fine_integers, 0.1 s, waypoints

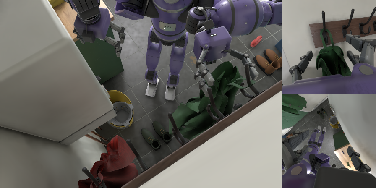R 407 -197 1550, 0 0 -100, 0 -100 0, 128. L 529 228 1710, 86 44 25, 46 -89 0, 112. Camera 784 69 2281, -29 -11 -95, -22 97 -5
40716,-19729,155009,-31416,5,-15,12795,52906,22810,171029,-16737,-4076,-21678,11179

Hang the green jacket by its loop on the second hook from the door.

40647,-19754,155017,-31414,5,-10,12796,53740,23176,171330,-16723,-4019,-21741,11200
